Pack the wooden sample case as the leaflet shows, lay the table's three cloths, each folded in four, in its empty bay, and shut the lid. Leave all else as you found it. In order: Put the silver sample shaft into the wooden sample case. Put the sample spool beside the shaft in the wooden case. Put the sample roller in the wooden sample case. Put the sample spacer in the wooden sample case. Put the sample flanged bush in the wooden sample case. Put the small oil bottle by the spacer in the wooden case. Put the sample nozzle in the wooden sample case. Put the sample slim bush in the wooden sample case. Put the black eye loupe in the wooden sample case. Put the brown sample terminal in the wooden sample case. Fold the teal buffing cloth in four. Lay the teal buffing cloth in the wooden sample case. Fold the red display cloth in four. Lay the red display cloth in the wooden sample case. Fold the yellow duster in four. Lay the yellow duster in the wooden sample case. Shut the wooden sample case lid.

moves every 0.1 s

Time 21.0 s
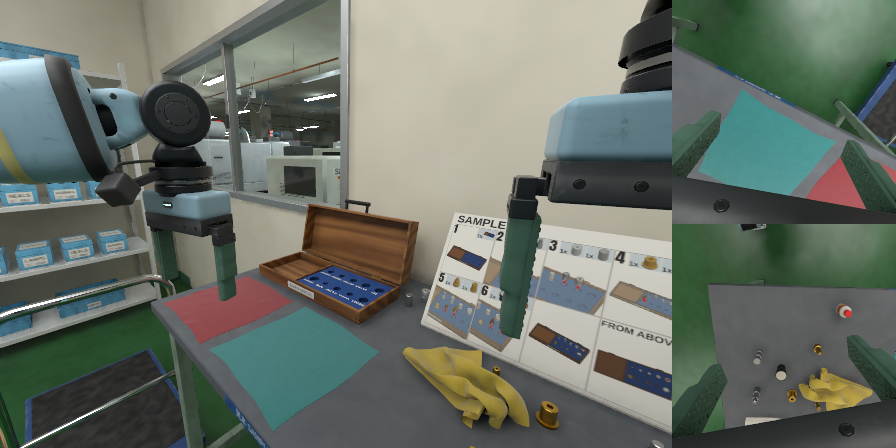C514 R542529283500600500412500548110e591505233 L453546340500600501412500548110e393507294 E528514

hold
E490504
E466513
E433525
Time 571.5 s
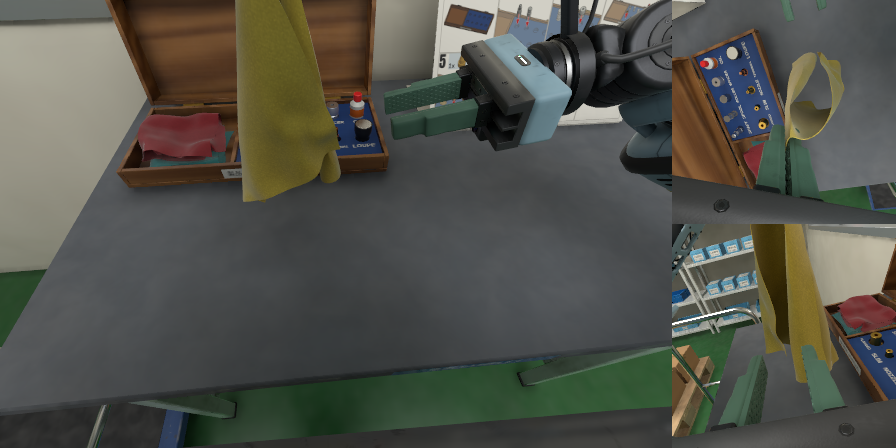C553 R514542312403522494494500600033e625558273 L485509322510598518453520414002e423492276 E496553

R498501499500499501497 L502500502500510500500
L502499502500510500500
R499501500500500501500 L502499502500511500500
R499500499 L503499502500511500500
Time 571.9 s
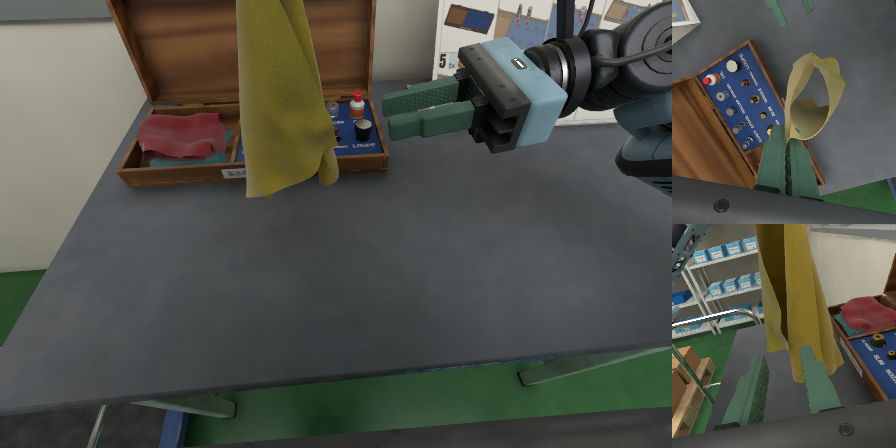C553 R513542312402520494494500600030e624559273 L485508323512598516442520421002e423494277 E496553

R498501499 L503500502500511500500
L502500502500511500500
R498501499500500501500 L502500502500511500500
L502499502500510500500
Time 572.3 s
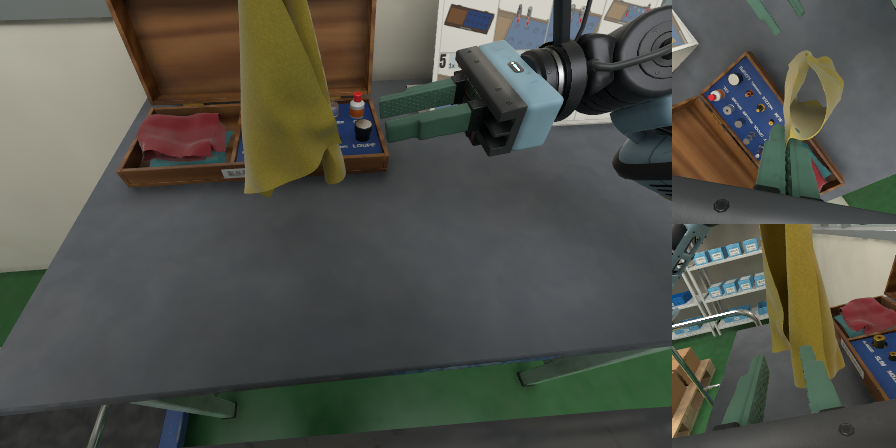C553 R512542312402519494494500600030e624559273 L487508324515598514429520433002e425495278 E496553

R499501499 L502499502500510500500
L502499502500511500500
R498501499499500501500 L502500502500511500500
L502500502500511500500
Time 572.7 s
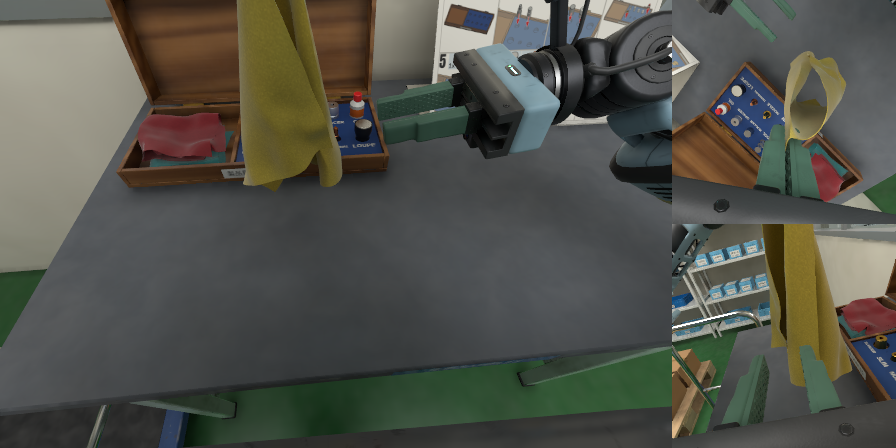C553 R512543311402519494494500600030e624560273 L487508325517598511419520445002e426496279 E496553

R499500499 L502499502500511500500
R499500499 L502499502500511500500
R498501500500500501500 L503500502500510500500
R498501500 L503500502500510500500
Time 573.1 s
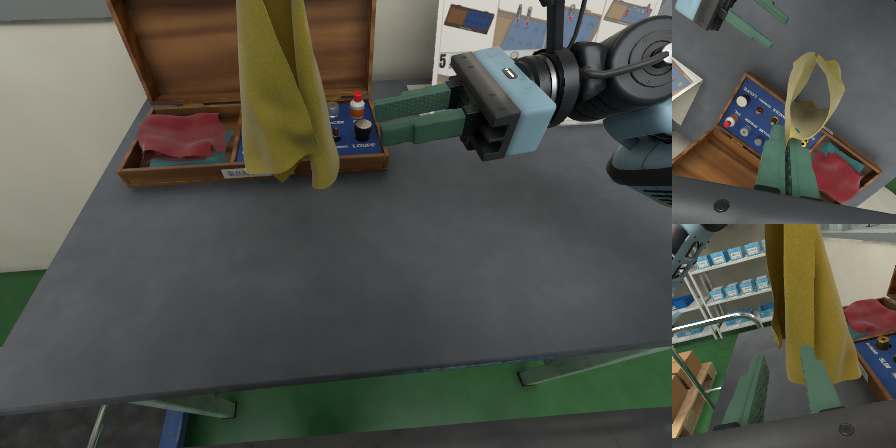C553 R511543311402518494494500600030e624560273 L488508325518598508411520458002e428496280 E496553

R499501500500500501497 L502499502500511500500
R499500499 L502499502500511500500
R499501499 L502499502501511500500
R499501499 L502500502501511500500
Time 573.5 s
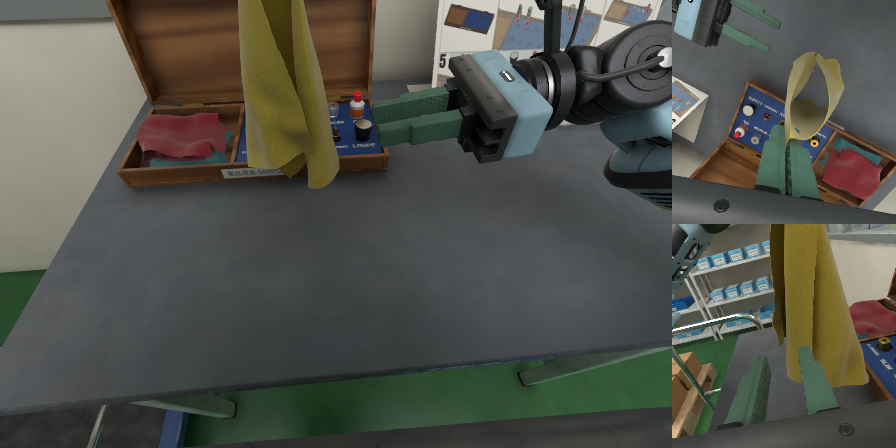C553 R511543311402517494494500600027e624561273 L489507326519598506406520471002e431497281 E496553

R499501499 L502500502500511500500
R498500499500500501500 L502499502500510500500
L502499502500510500500
R499501499 L502499502500508500500
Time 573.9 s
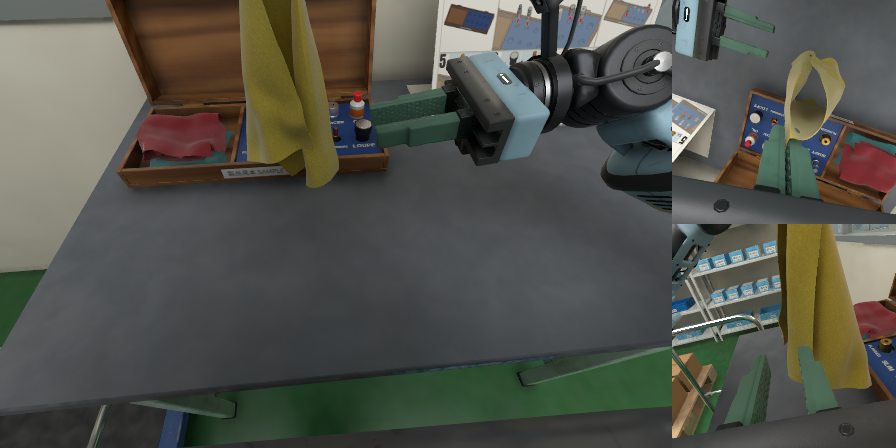C553 R510543310402516494494500600027e624561273 L490507327520598503403520486002e434497281 E496553

L502500501500507500500
L501500501500505500500
R499500500 L500500501500503500500
L500500500500502500500
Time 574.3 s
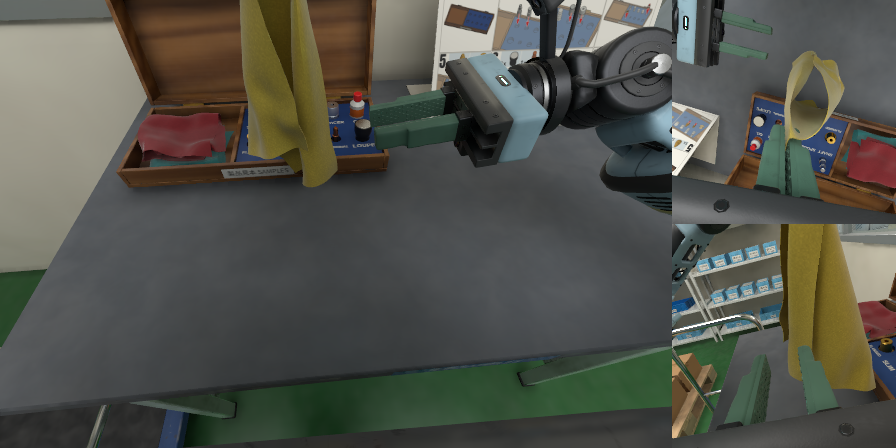C553 R510543310402516494494500600027e624561273 L490507328520598501402520494002e436497281 E496553

hold
hold
hold
hold
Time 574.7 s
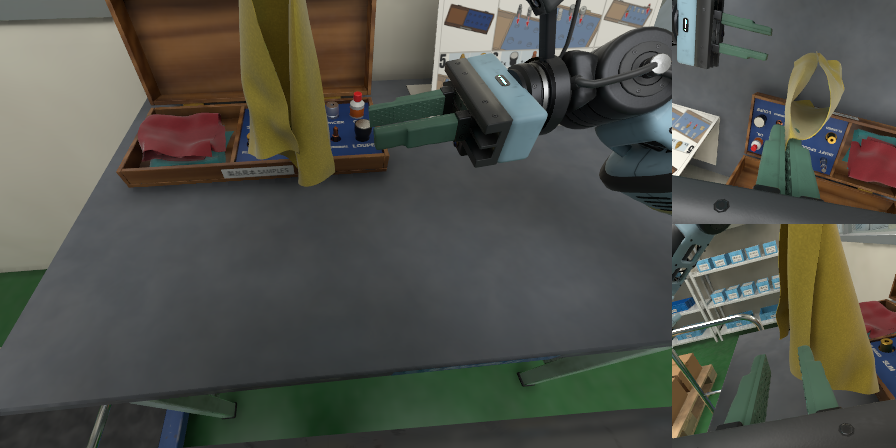C553 R510543310402516494494500600027e623561273 L491507327520598501402520495002e436497281 E496553

hold
hold
hold
hold
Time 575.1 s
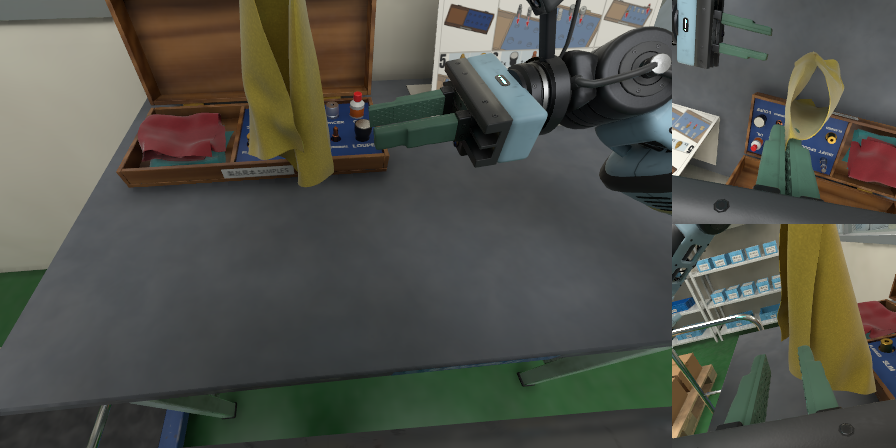C553 R510543310402516494494500600027e623561273 L491507327520598501402520495002e436497281 E496553

hold
hold
hold
hold
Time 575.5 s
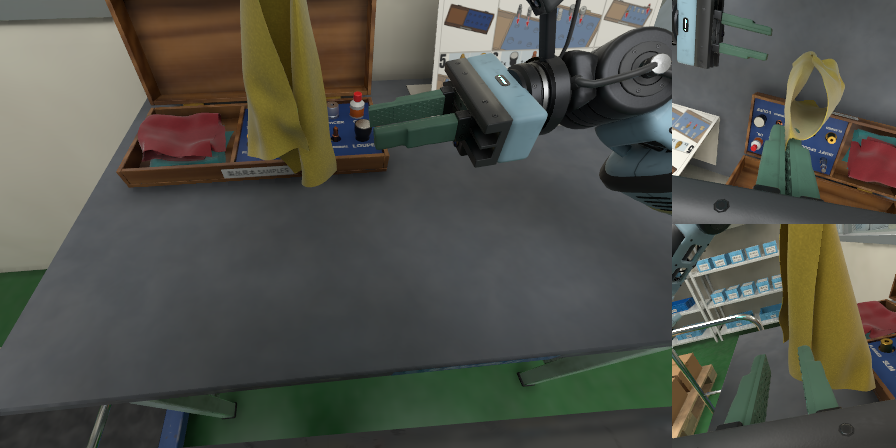C553 R510543310402516494494500600027e623561273 L491507327520598501402520495002e436497281 E496553

hold
hold
hold
hold
R499500499
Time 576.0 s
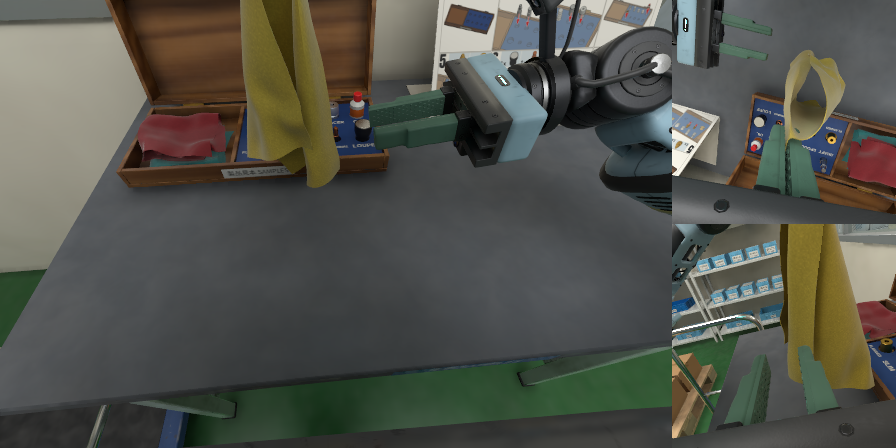C553 R510543310402516494494500600027e623561273 L491507327520598501402520495002e436497281 E496553

R498501499
R496501498e501498501
R495501496500500501500e500498501
R494501495
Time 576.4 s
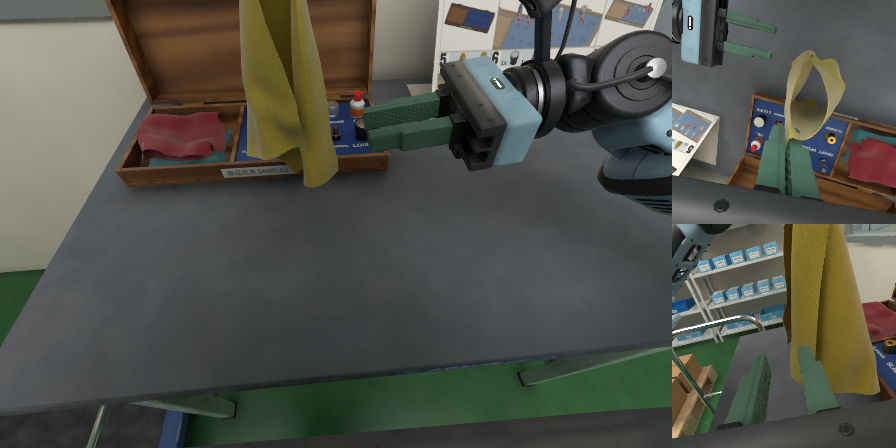C553 R508543309401516494494500600027e623561273 L490507327520598501402520495002e436497281 E496553

R492502495
R491503495
R491502494
R490502494
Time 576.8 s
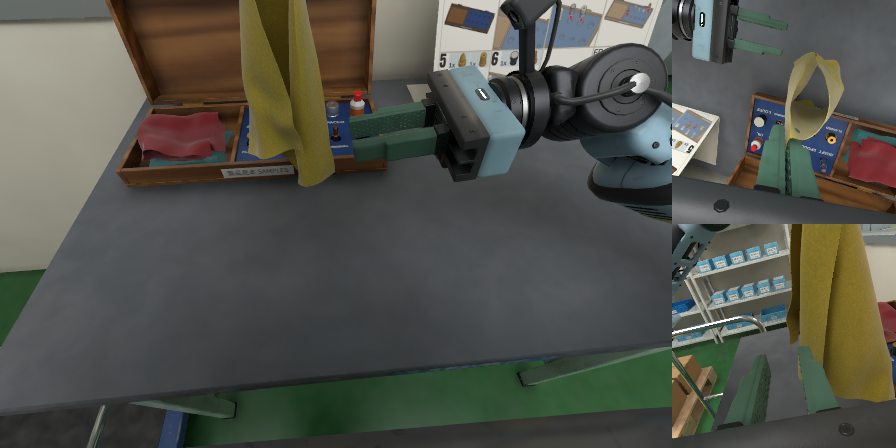C553 R504545307401515494494500600027e622561275 L491507327520598501402520495002e436497281 E496553

R490502495
R490502497
R490502498
R489501499
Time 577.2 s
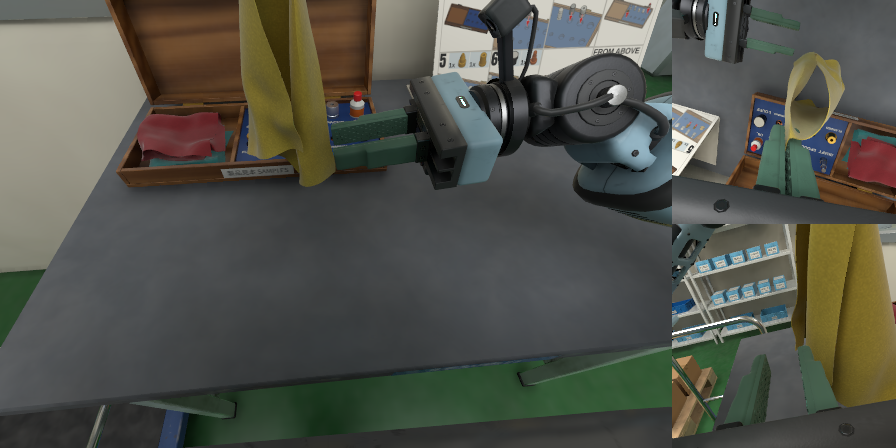C553 R500546305401515494494500600027e620561277 L491507327520598501402520495002e436497281 E496553

R489501500
R491501502
R493501504
R495501506
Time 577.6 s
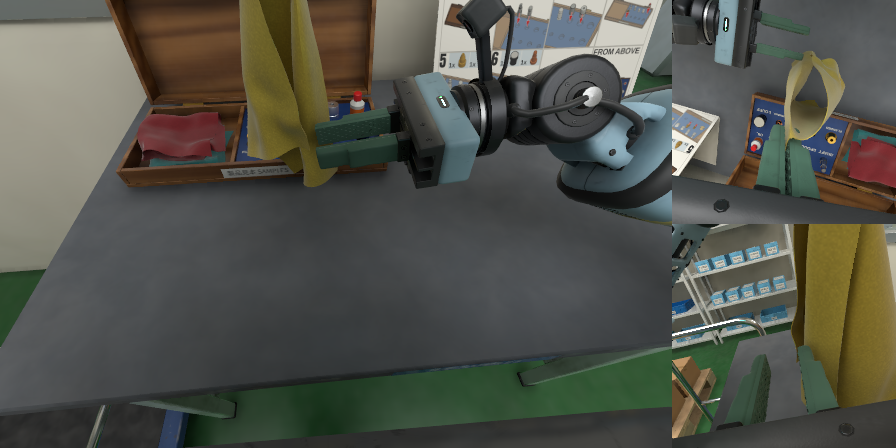C553 R496546307401515494494500600027e617561279 L491507327520598501402520495002e436497281 E496553

R497501506
R498500505
R499500503
hold
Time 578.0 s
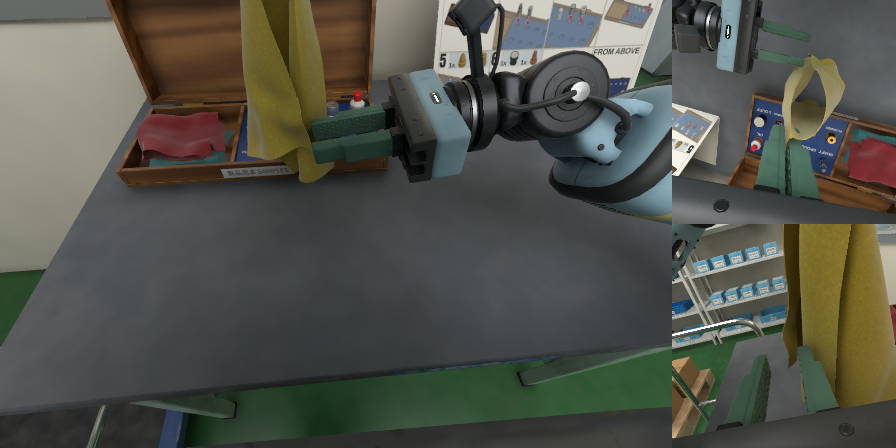C553 R495546308401515494494500600027e616561281 L491507327520598501402520495002e436497281 E496553

R500500501
hold
hold
hold
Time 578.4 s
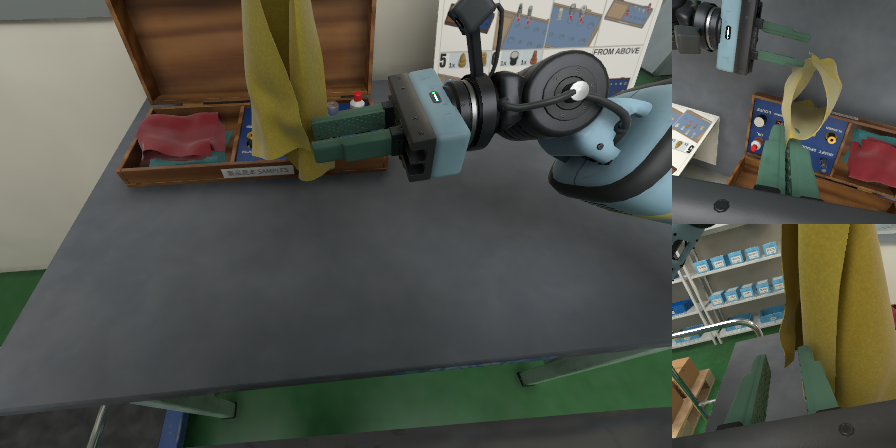C553 R495546309401515494494500600027e616561281 L491507327520598501402520495002e436497281 E496553

hold
hold
hold
hold
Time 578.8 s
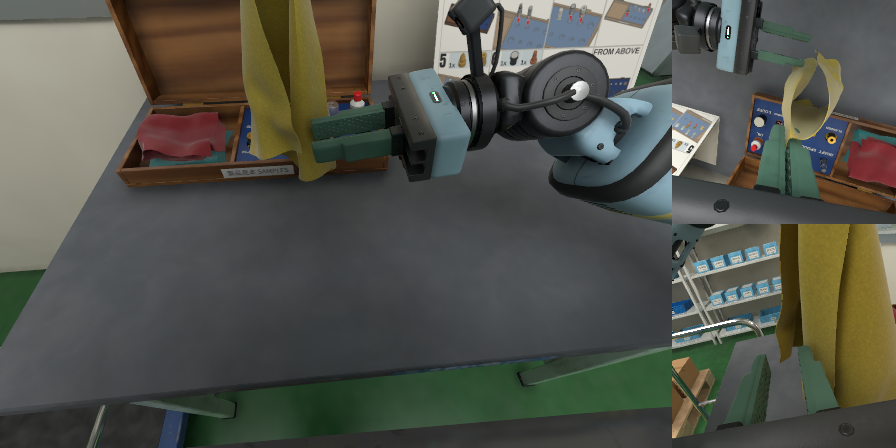C553 R495546309401515494494500600027e616561281 L491507327520598501402520495002e436497281 E496553

hold
hold
hold
hold
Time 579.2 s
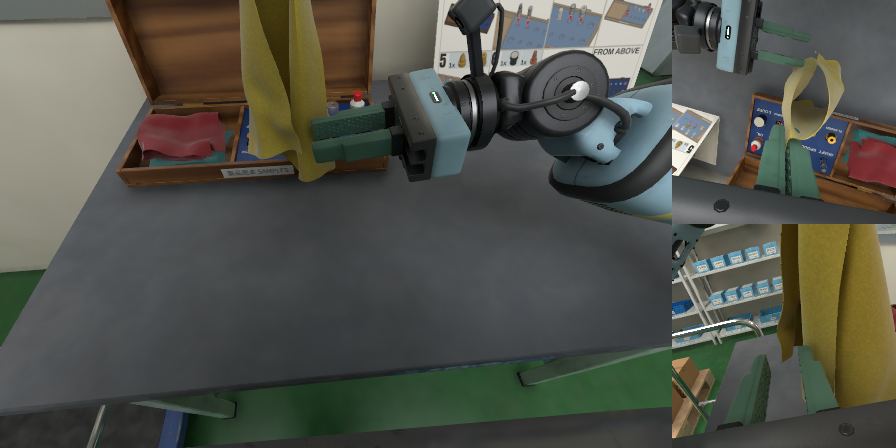C553 R495546309401515494494500600027e616561281 L491507327520598501402520495002e436497281 E496553

hold
hold
hold
hold
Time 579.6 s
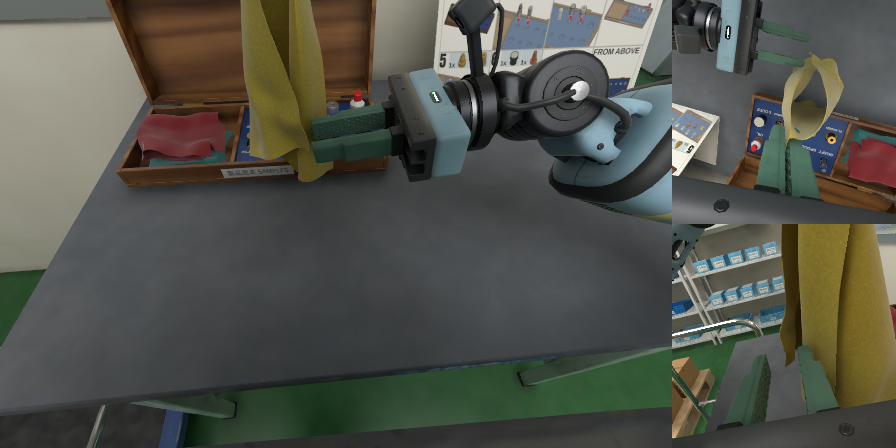C553 R495546309401515494494500600027e616561281 L491507327520598501402520495002e436497281 E496553

hold
hold
hold
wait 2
R498500500
